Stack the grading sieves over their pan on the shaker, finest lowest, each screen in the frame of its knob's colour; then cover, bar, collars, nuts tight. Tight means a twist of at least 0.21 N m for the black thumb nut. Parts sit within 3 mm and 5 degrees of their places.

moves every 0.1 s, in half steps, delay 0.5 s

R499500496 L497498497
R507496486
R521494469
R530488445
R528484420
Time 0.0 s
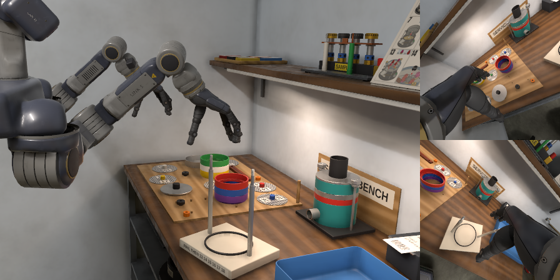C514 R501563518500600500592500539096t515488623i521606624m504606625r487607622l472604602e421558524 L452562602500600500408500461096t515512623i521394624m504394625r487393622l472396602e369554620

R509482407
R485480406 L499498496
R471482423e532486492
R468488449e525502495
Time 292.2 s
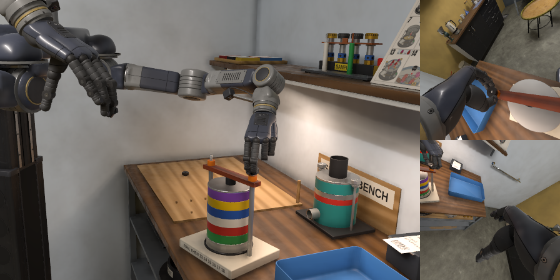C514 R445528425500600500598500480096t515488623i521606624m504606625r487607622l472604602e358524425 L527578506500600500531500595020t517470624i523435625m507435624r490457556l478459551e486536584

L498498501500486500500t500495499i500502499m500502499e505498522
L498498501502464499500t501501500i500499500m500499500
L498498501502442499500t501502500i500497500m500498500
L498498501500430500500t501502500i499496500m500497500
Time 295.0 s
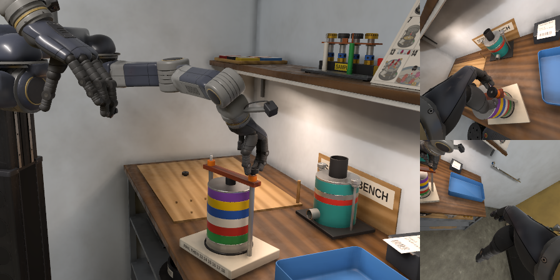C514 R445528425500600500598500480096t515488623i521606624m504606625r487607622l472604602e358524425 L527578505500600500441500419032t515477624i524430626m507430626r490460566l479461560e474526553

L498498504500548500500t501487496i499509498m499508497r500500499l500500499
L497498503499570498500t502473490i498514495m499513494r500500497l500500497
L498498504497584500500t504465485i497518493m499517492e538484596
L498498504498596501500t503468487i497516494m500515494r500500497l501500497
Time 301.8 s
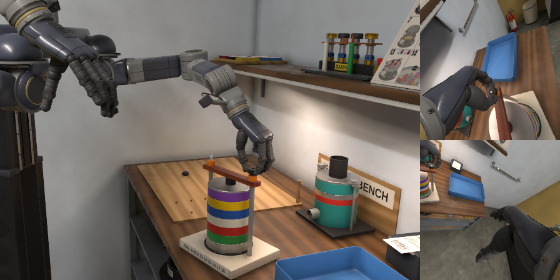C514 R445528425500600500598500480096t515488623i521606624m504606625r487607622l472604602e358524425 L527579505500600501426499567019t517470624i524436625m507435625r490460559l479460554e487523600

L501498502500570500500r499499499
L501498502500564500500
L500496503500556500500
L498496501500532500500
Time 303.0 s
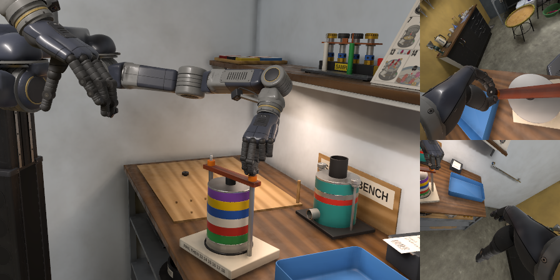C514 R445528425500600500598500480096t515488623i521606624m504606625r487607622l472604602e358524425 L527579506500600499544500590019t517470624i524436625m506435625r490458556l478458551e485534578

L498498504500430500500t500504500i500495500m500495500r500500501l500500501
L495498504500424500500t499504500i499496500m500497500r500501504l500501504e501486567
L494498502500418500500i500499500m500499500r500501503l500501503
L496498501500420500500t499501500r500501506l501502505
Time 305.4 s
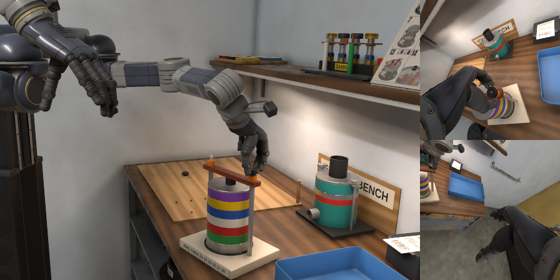C514 R445528425500600500598500480096t515488623i521606624m504606625r487607622l472604602e358524425 L527578505500600500441500419033t515477624i524430625m506429625r490459566l479461560e474526553

L498498504500514500500t500494500i500505500m500505500
L498498504500524500500t500502500m500500499
L498498504500546500500t501487496i499506498m500507497r500500499l500500499e529486554
L498498504500570500500t502473491i498512496m499513495r500500497l500500497
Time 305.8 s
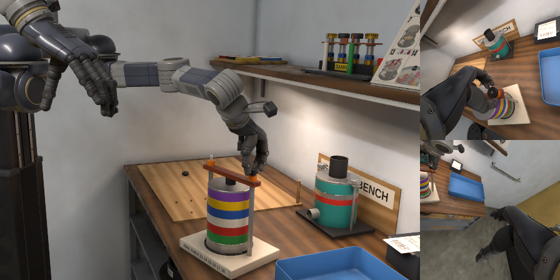C514 R445528425500600500598500480096t515488623i521606624m504606625r487607622l472604602e358524425 L527578505500600500441500419033t515477624i524430625m506429625r490459566l479461560e474526553

L498498504500584500500t503464485i497517494m499517493
L498498504498596501500r500500497l501500497e533490603
L498498504498604501500r500500497
L498498504498606501500i498517494r500500497l501499498e517506603
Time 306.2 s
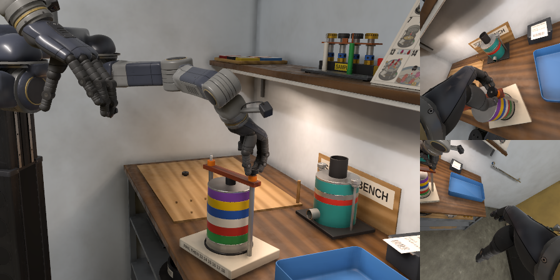C514 R445528425500600500598500480096t515488623i521606624m504606625r487607622l472604602e358524425 L527578505500600500432500427024t516474625i524434626m506434626r490459566l479461560e477525557

L500498503499602498500m500516493r500500497l500500498
L500498503499594498500e503514570
L500498503498588501500r500499497l500500498e499514552
L500498503498584501500
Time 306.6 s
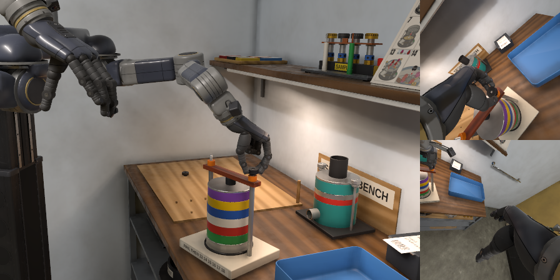C514 R445528425500600500598500480096t515488623i521606624m504606625r487607622l472604602e358524425 L527579505500600501402500480020t516471624i524435625m505436625r490460563l479461557e485522578

L500498503498580501500
L500498503498580501500t502467486r500499498l500499498
L498498501500582500500e500536472
L498498501499582498500
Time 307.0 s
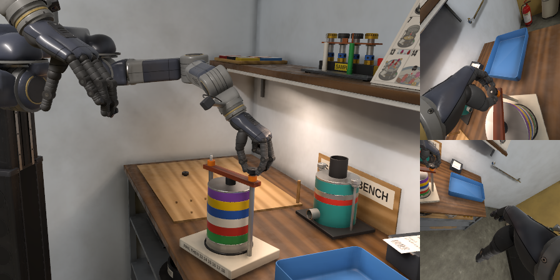C514 R445528425500600500598500480096t515488623i521606624m504606625r487607622l472604602e358524425 L527579506500600501416500554020t516470624i525435625m506436625r490460560l479460554e487524597

L498498501499578498500t502468486m500515493r499499499l500499500
L500498503500570500500
L500498503500566500500
L497498503499556498500t501472489i497515495m499513495r500499500
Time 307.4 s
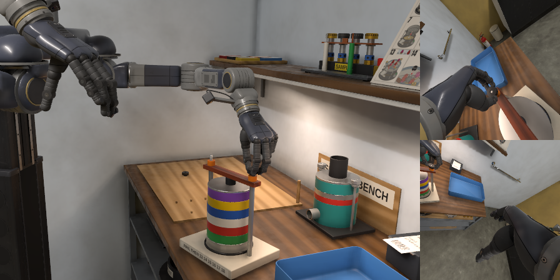C514 R445528425500600500598500480096t515488623i521606624m504606625r487607622l472604602e358524425 L527579506500600500463499593020t516471624i525435625m506436625r490459557l479460552e487533601

L495498504499530498500t500473490i497514496m499512495
L497498503502510499500t501470488i497515495m499514494
L497498503502502499500t502468487i497516495m499515494
Lt501476491i497512496m499511496r500500499l500500499
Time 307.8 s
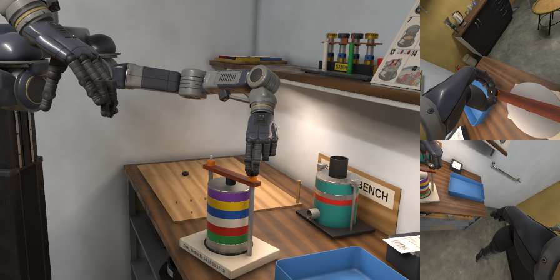C514 R445528425500600500598500480096t515488623i521606624m504606625r487607622l472604602e358524425 L527579506500600500520500598020t516471624i525435625m507436625r490458556l478458551e487536589

Lt500477492m500510496
L497498503500498500500t500485496i498508498m500507498
L498498504500494500500t500496499i501502499m500502499r500500501l500500501
L498498504502482499500t500501500i501499500m500499500r500500501
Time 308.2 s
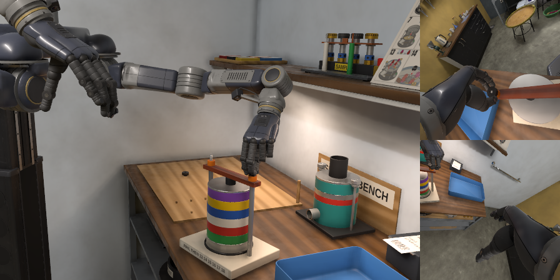C514 R445528425500600500598500480096t515488623i521606624m504606625r487607622l472604602e358524425 L527579505500600500544500590020t516471624i525435625m506436625r490457556l478458551e485534578

L500498503502460499500t500501500i501498500m500498500e508506560
L498498504499440498500t500502500i500496500m500497500
L495498504497430500500t501504500i500495500m500495500r500500501
L495498504498424501500i499497500r500501502l501502503e501494567
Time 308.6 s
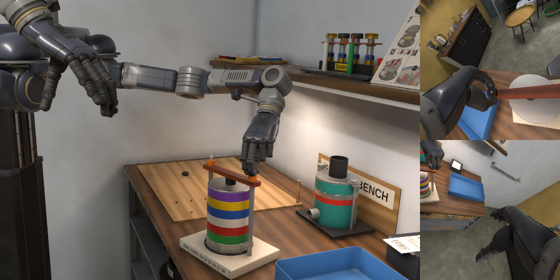C514 R445528425500600500598500480096t515488623i521606624m504606625r487607622l472604602e358524425 L527579505500600500543500590022t515472624i524435625m506436626r490457555l478458551e485534579

L496498501500418500500t500502500r500502506l501501503
L497498500500418500500r500501504l501502505
L496498501498420501500l500500503e501452507
L497500503498418501500t500499500r500500502l500500503e501456489
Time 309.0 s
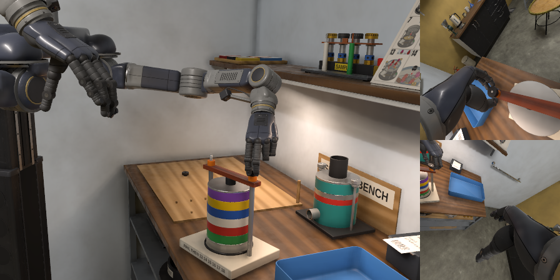C514 R445528425500600500598500480096t515488623i521606624m504606625r487607622l472604602e358524425 L527579506501600500510499599027t515475625i525432625m506433626r490457556l478458551e487535590

L497498503500416500500l500500502
L498498501500414500500r500500502
L498498501500410500500r500500502
L498498501500406500500r500500502l501500501e492480418
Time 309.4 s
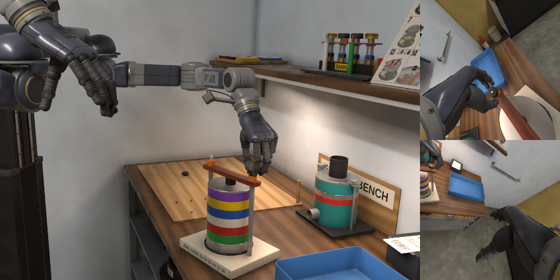C514 R445528425500600500598500480096t515488623i521606624m504606625r487607622l472604602e358524425 L527579506500600501445500584033t515478625i524430625m506430626r490459561l478460556e487528602

L498498501500402500500
L498498501500402500500r500501501
L497498503500404500500r500501501l500501501e473508395
L497500503500410500500
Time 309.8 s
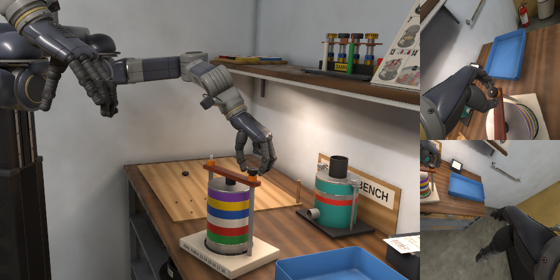C514 R445528425500600500598500480096t515488623i521606624m504606625r487607622l472604602e358524425 L527579506500600501409499541032t515477625i524430625m506430626r490459564l478460558e487523596

L497500503500422500500
L497500503501430502500
L495500504500448500500
L495500504500476500500
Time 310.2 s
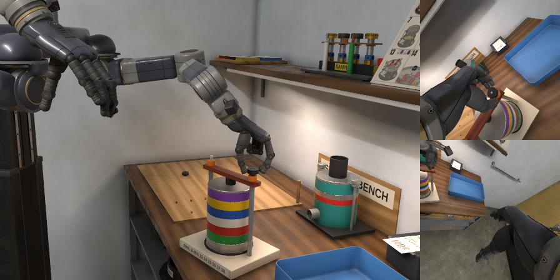C514 R445528425500600500598500480096t515488623i521606624m504606625r487607622l472604602e358524425 L527578505500600500405500470032t515477625i524430625m506430626r490459565l479460559e485521577

hold
hold
hold
hold
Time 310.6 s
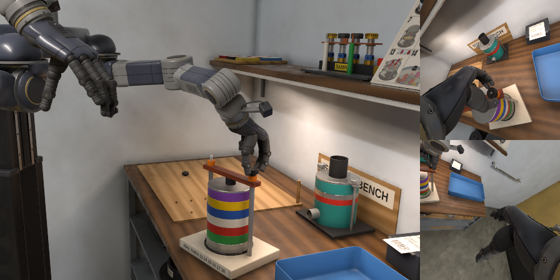C514 R445528425500600500598500480096t515488623i521606624m504606625r487607622l472604602e358524425 L527579505500600500439500421032t515477625i524430625m506430626r490460566l479461560e475525554

L497500503500504500500t500495500i500504500m500505500
L497500503500508500500t500494500i500510500
L498498504500514500500i500505500m500506500
L498498504500524500500t499500500i500503500m500501500e516486526
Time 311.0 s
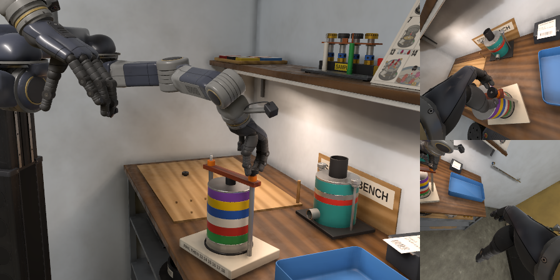C514 R445528425500600500598500480096t515488623i521606624m504606625r487607622l472604602e358524425 L527578505499600500441500419032t515477625i524430625m506430626r490460566l479461560e474525553

L497498503499546498500t501487496i499505498m500506497r500500499l500500499
L495498504500570500500t502473490i498511496m500512494r500500497l501500497
L497498505498584501500t503465485i497516494m499517492
L498496504498596501500r500500497l501499497e531484601
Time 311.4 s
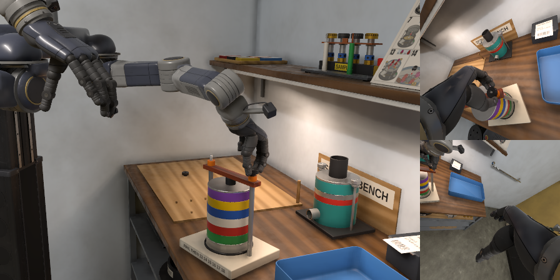C514 R445528425500600500598500480096t515488623i521606624m504606625r487607622l472604602e358524425 L527579505500600501438500422024t515473625i524435626m506433626r490460566l479461560e475525554

L499496506500604500500t501467486r500500497l501499497
L499496506500606500500i498516494r500500497
L499496506498602501500t500468486r500500497l500500498e511518592
L499496506497594500500e504512571
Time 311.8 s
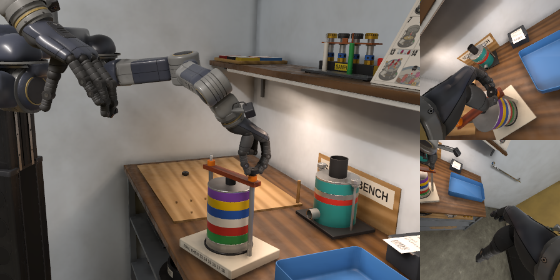C514 R445528425500600500598500480096t515488623i521606624m504606625r487607622l472604602e358524425 L527579505500600501411500454020t517470624i524436625m506435625r490460564l479461558e481522566

L501498504497588500500r500499497l500500498e500518554
L501496504499584498500
L501496504500580500500
L501496504498580501500t499468486r499499499l500499499
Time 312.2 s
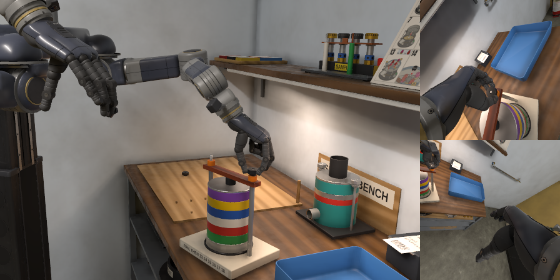C514 R445528425500600500598500480096t515488623i521606624m504606625r487607622l472604602e358524425 L527579505500600501404499530019t518470624i524436625m505435625r490460560l479460555e486521589

L503496503498582501500e499540477
L503496503498582501500
L501496502498576501500t499468486r500499499l500499499
L501498502500570500500
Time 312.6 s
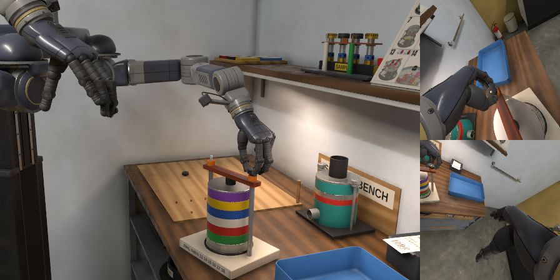C514 R445528425500600500598500480096t515488623i521606624m504606625r487607622l472604602e358524425 L527579506500600501449499586019t518470624i524436625m505435625r491459557l479460552e487528602

L501498502500566500500
L501496502498554501500
L498496501498530501500
Lt498468486r500499500
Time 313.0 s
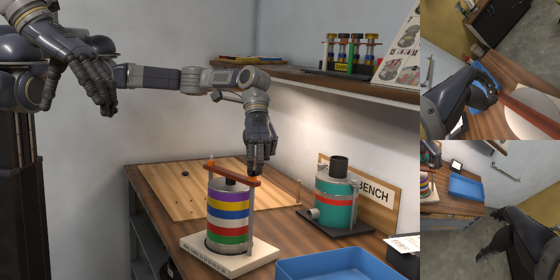C514 R445528425500600500598500480096t515488623i521606624m504606625r487607622l472604602e358524425 L527579506500600501507499600019t517470624i524437625m505435625r490458557l478459551e487535593

hold
hold
L500496500500494500500t498478492i498510497m500511496
L500496500500486500500t500495498i500502499m500503499
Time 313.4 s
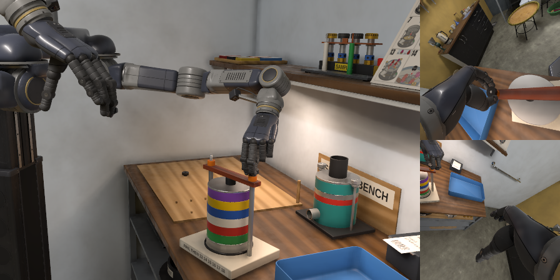C514 R445528425500600500598500480096t515488623i521606624m504606625r487607622l472604602e358524425 L527579506500600500543500590019t517470624i524436625m505435625r490458556l478458551e486534580

L500496500500464500500t500501500i500499500m500499500e509504549
L500498503500442500500t501502500i500497500m500498500
L500498503500430500500t500502500i500496500m500497500
L497498503498422501500t500505500i500496500m500496500r500501501l500500501e503492567
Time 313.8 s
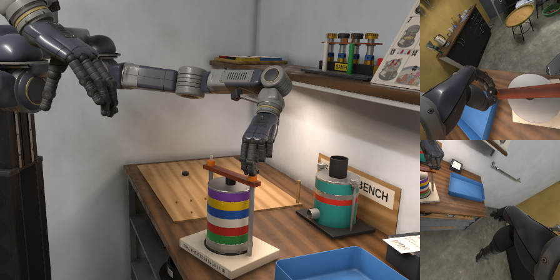C514 R445528425500600500598500480096t515488623i521606624m504606625r487607622l472604602e358524425 L527579506500600500543500590019t517470624i524436625m505435625r490457556l478458551e485534579

L497498503497418500500t499504500i499496500r500502503l500501504
L494498502499420498500i499498500m501499500r500503504l500501503
L496498501500422500500t499500500r500501506l501502505e499448514
L496500501498422501500t499500500l500500503e501460492
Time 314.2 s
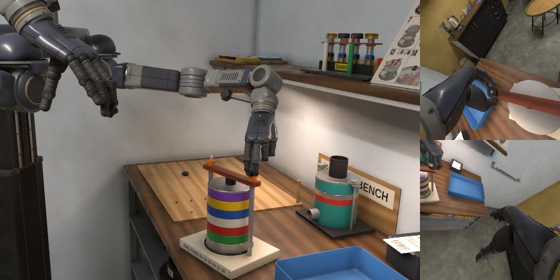C514 R445528425500600500598500480096t515488623i521606624m504606625r487607622l472604602e358524425 L527579506500600501514499599025t517473624i525433625m505433625r490457556l478458551e487535589

L497498500498420501500r500501503l500500503e502500475
L498498501498416501500r500500502
L498500501500410500500r500500502
L498498501500404500500r500500502l501500501
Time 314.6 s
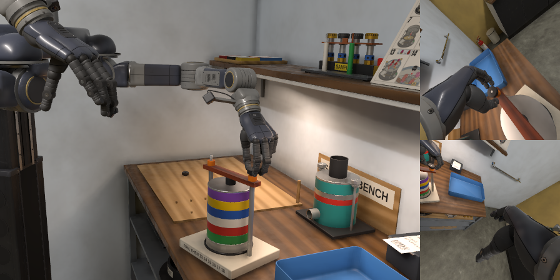C514 R445528425500600500598500480096t515488623i521606624m504606625r487607622l472604602e358524425 L527579506501600501449500586032t516477624i524429625m506430625r490460561l478460555e487527602

L498498501500402500500e490490410
L498498501500404500500r500500501
L497498503501404502500l500501501e475498397
L495500504501406502500e465494391
